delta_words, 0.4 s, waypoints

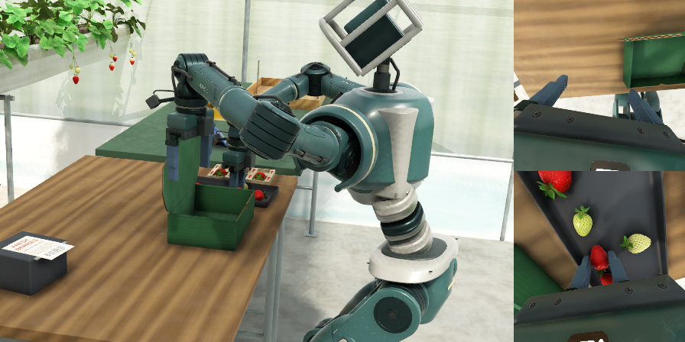R -21 618 1900, 0 100 0, 41 0 91, 31. L -118 427 1453, 0 100 0, 48 0 88, 110. Base. Camera 643, 2 28 96, 100 -5 0

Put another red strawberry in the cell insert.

R right 13 up 99 away 9 tipaway 0 close 1 L right 0 B500500500
